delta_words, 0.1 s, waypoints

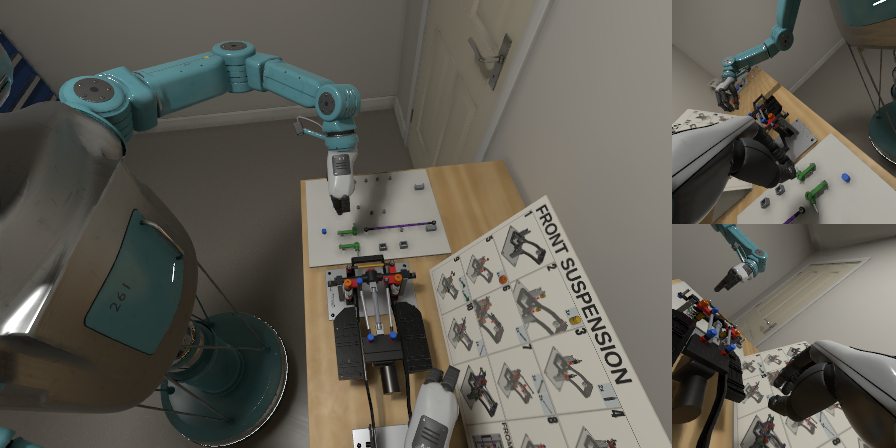R 127 587 79, 36 82 43, 32 -55 78, 12, tips 15 33 124, 21 60 125, 4 60 125. L -24 608 446, 0 100 -2, -9 2 100, 0, tips 14 -42 124, 17 -51 126, 6 -45 63. Base. Camera 732, -5 83 55, 100 6 0

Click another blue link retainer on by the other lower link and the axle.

R right 0 tipaway 0 close 1t500500499i500500500m500500500 L left 10 down 16 away 48 tipaway 1 cw 9t502487495i502514494m500500500 B500500500
